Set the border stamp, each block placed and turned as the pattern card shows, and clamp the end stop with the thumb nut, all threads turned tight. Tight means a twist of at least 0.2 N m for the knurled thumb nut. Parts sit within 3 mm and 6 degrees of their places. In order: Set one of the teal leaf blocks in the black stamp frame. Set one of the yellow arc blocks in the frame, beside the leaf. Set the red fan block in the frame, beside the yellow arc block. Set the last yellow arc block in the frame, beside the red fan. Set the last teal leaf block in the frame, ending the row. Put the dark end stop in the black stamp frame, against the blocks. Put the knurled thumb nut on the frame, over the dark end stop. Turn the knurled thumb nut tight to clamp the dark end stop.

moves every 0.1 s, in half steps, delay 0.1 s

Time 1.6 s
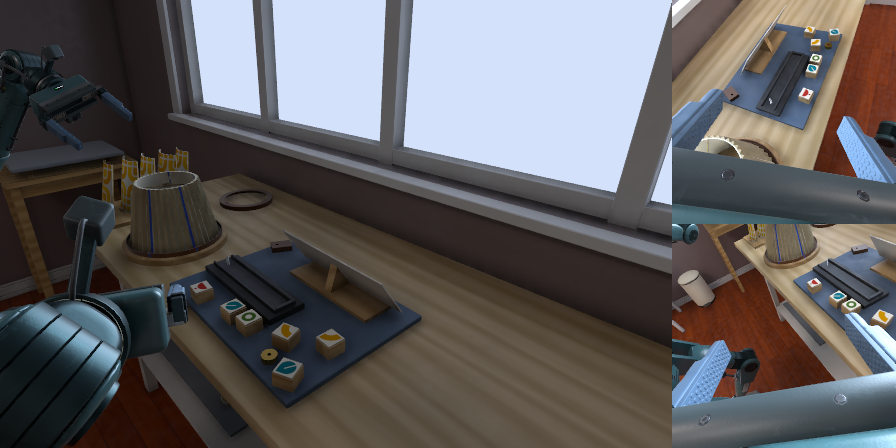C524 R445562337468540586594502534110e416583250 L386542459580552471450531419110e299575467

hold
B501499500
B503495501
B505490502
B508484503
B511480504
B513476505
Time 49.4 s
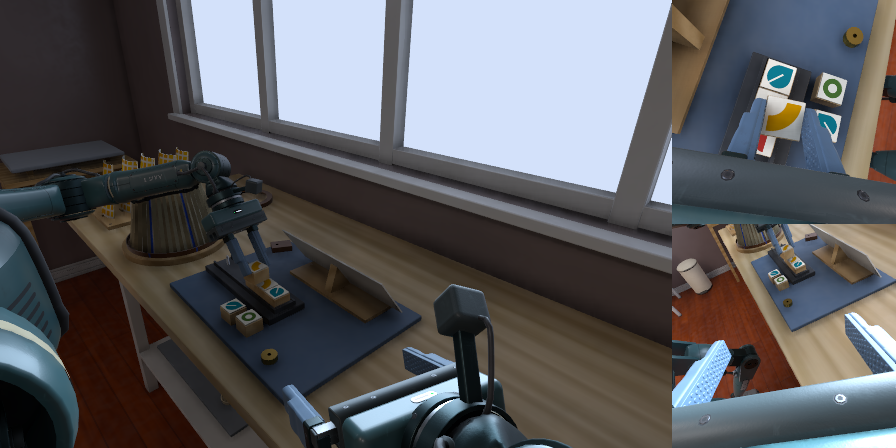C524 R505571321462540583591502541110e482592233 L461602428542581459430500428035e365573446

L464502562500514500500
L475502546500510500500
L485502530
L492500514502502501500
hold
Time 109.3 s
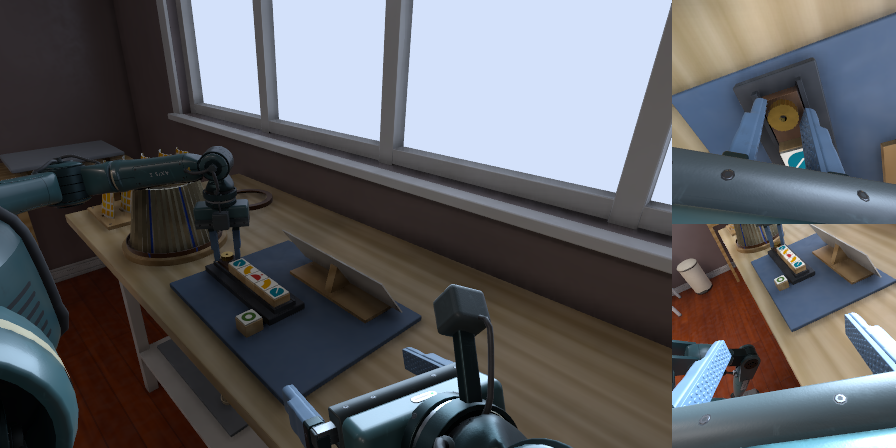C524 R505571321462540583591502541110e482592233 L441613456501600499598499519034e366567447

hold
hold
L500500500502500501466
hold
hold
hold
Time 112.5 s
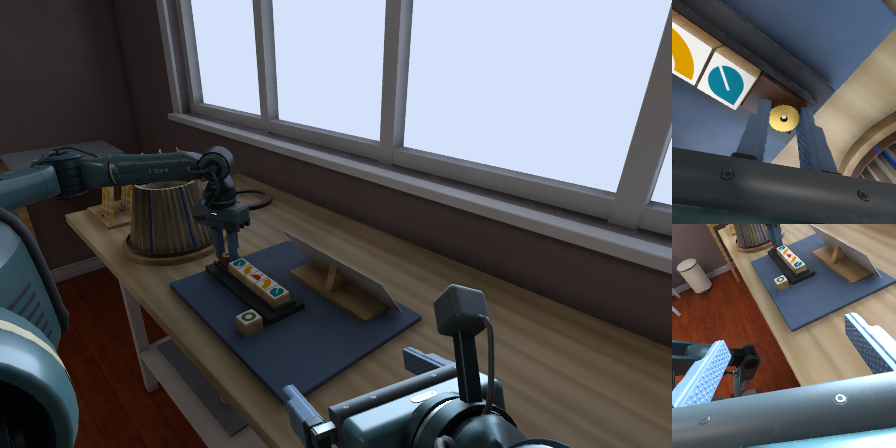C524 R505571321462540583591502541110e482592233 L441613456501600499410501544026e366562448

L500500500501504498511
hold
hold
hold
L500500500
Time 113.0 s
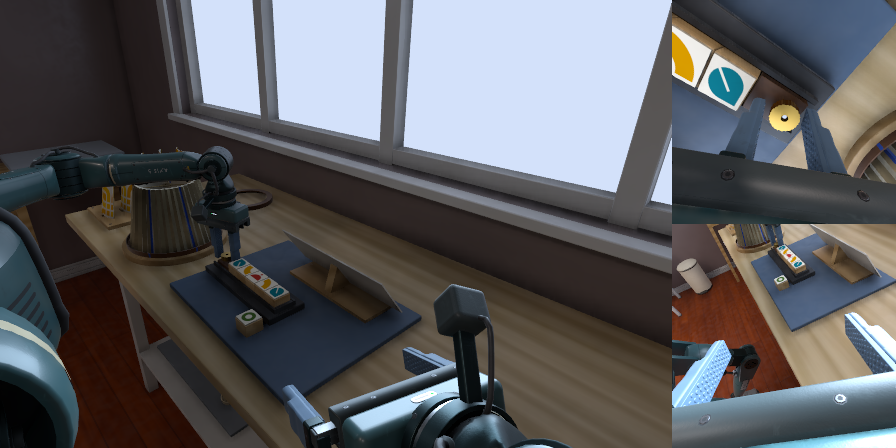C524 R505571321462540583591502541110e482592233 L441613456502600499411502546036e366562448

L500492500
L500480500
L499466497501500498500
L496454495505500496514
L490450489511500490500
L484454484519500483500
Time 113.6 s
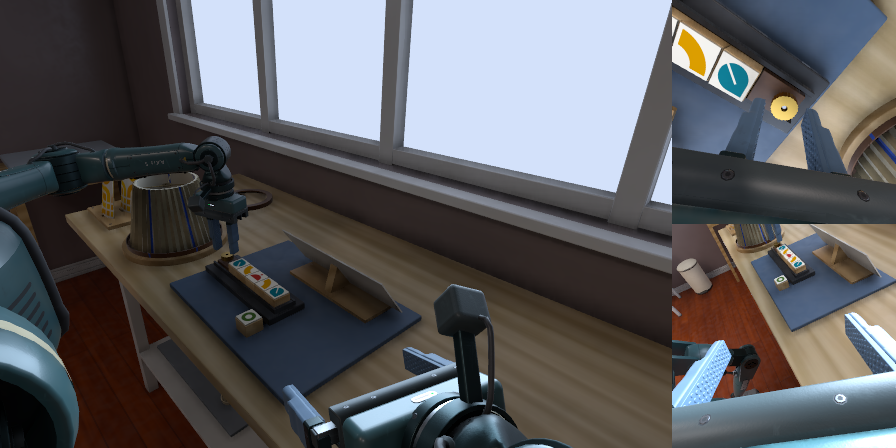C524 R505571321462540583591502541110e482592233 L440605455504600502412503547044e363559448

L481458477524502479500
L478458473526502476500
L476458474527500474500
L476460474527500474500
L478460473526500476500
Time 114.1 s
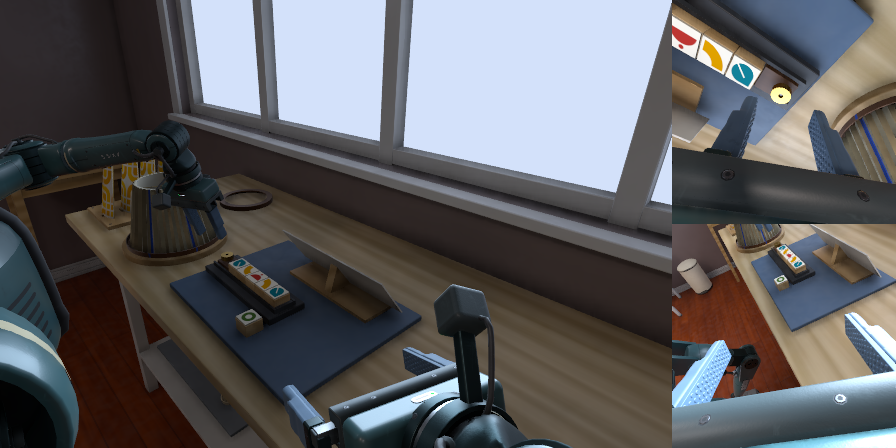C524 R505571321462540583591502541110e482592233 L434593449525593525413510548050e346556446

L478460473526500476500
L477462475526498476500
L478464478522498478500
L485474482516498484500
L492484490511498490500
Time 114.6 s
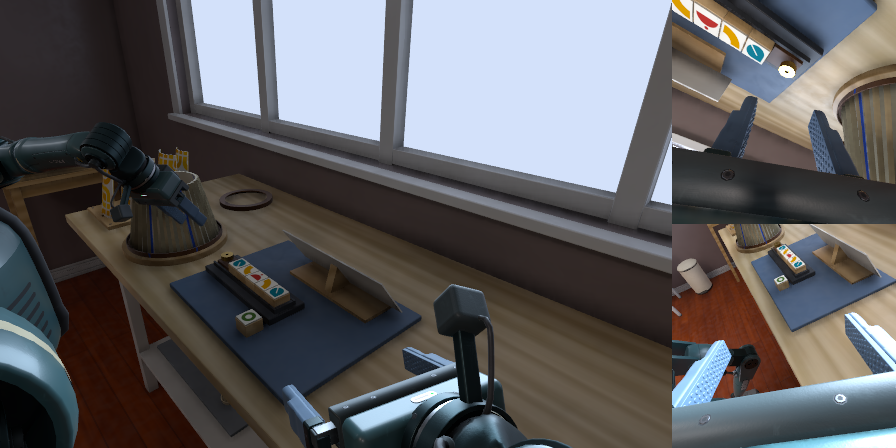C524 R505571321462540583591502541110e482592233 L428583442542579545415517551050e336555443

L498492496506500494500
hold
hold
hold
hold
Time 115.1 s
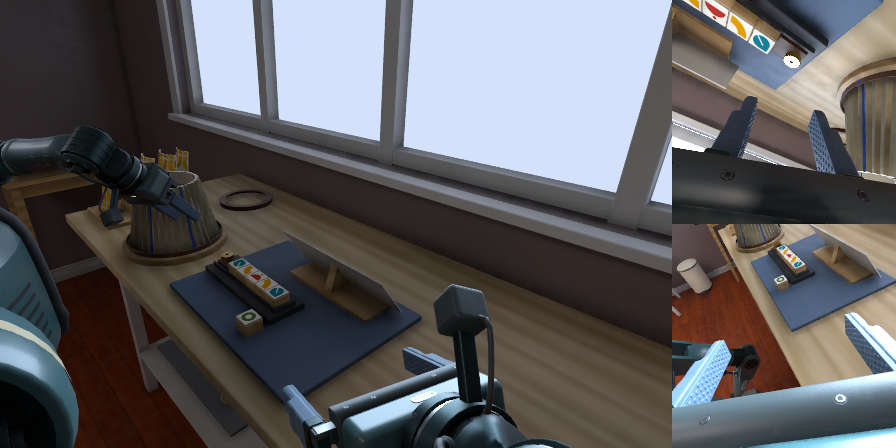C524 R505571321462540583591502541110e482592233 L427581441546574549416519551050e334555442

hold
hold
hold
hold
hold
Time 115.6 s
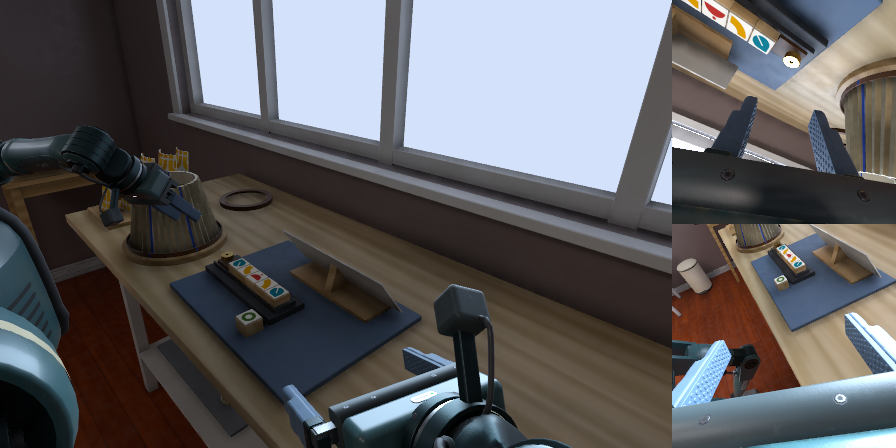C524 R505571321462540583591502541110e482592233 L427581441546574549416519551050e334555442

done
